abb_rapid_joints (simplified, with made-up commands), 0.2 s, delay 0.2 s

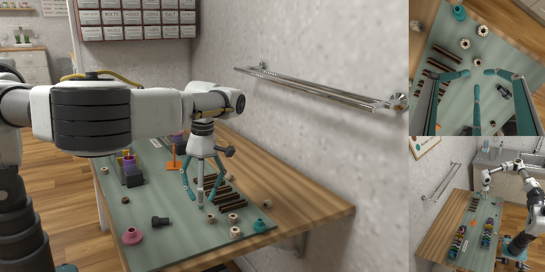R joints 117 67 -118 103 -84 80 33, 498 -326 850, 0 1 -100, -100 -1 0, 40, tips 0 -26 200, 23 13 199, -23 13 200. Torso joints 268. Base. Camera 185 -972 1332, 41 83 -38, 90 -44 0
MoveAbsJ [116.8,67.0,-117.8,102.9,-84.1,79.7,33.2], v10, fine, tool0;
g_MoveTo 39.9;
Set_thumb [0.0,-26.4,199.6];
Set_index [22.5,12.8,199.4];
Set_middle [-23.2,13.3,199.8];
Set_torso [268.5];
Set_base [0.0,0.0,0.0];

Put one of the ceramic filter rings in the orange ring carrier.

MoveAbsJ [117.1,67.8,-119.6,99.3,-84.2,78.8,28.6], v80, fine, tool0;
g_MoveTo 39.6;
Set_thumb [0.0,-26.5,199.6];
Set_index [22.1,12.3,199.3];
Set_middle [-23.3,13.4,199.7];
Set_base [-0.1,0.1,0.0];
